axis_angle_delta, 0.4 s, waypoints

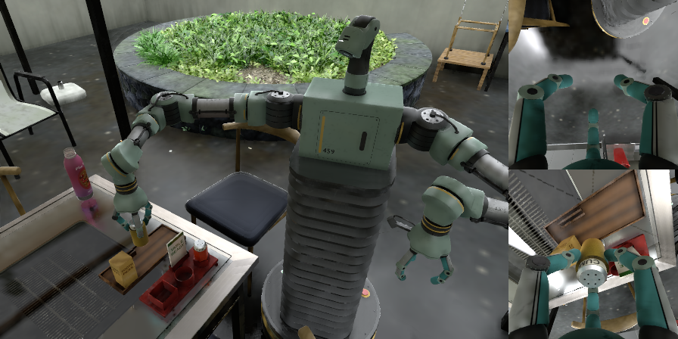R 418 -557 919, 1 0 -100, -28 96 0, 42, tips 0 -29 146, 24 13 146, -26 15 146. L 359 231 955, 0 0 -100, -98 -18 0, 70, tips 0 44 147, 37 -21 146, -37 -21 147. Base. Camera 1021 24 1660, -78 -26 -57, -32 95 -1

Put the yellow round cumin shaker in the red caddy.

right position: 1.1 9.9 3.4; rotation: 0.00 0.02 1.00 18.8; gripper: 2.7; thumb: 0.0 1.5 -0.6; index: -2.0 -1.1 -1.0; middle: 2.1 -1.1 -0.9
left position: 0.0 0.0 0.0; rotation: -0.89 0.44 -0.08 0.1; gripper: 7.0; thumb: 0.0 0.0 0.0; index: 0.0 0.0 0.0; middle: 0.0 0.0 0.0
base: 0.0 0.0 0.0
